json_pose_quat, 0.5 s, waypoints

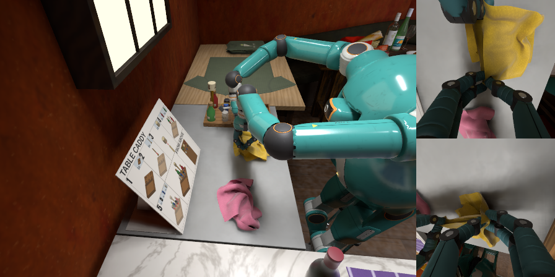R 465 -172 66, -17 33 -93, -6 -95 -32, 0, tips 0 -6 145, 12 7 145, -12 4 146. L 449 -61 78, -1 -1 -100, -100 -1 1, 0, tips 0 7 144, 12 -6 146, -12 -4 146. Base. Camera 484 719 711, 11 -78 -61, -99 -11 -4
{"right": {"position": [0.465, -0.172, 0.066], "rotation": [0.165, -0.982, 0.017, 0.088], "gripper": 0.000, "thumb": [0.000, -0.006, 0.145], "index": [0.012, 0.007, 0.145], "middle": [-0.012, 0.004, 0.146]}, "left": {"position": [0.449, -0.061, 0.078], "rotation": [0.008, 0.710, -0.704, -0.002], "gripper": 0.000, "thumb": [0.000, 0.007, 0.144], "index": [0.012, -0.006, 0.146], "middle": [-0.012, -0.004, 0.146]}, "base": [0.000, 0.000, 0.000]}

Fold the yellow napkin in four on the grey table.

{"right": {"position": [0.462, -0.171, 0.080], "rotation": [0.156, -0.984, 0.017, 0.089], "thumb": [0.000, 0.008, 0.138], "index": [0.012, 0.000, 0.142], "middle": [-0.012, -0.007, 0.141]}, "left": {"position": [0.447, -0.054, 0.093], "rotation": [0.010, 0.710, -0.704, 0.000], "thumb": [0.000, -0.006, 0.138], "index": [0.012, 0.005, 0.142], "middle": [-0.012, 0.006, 0.141]}}
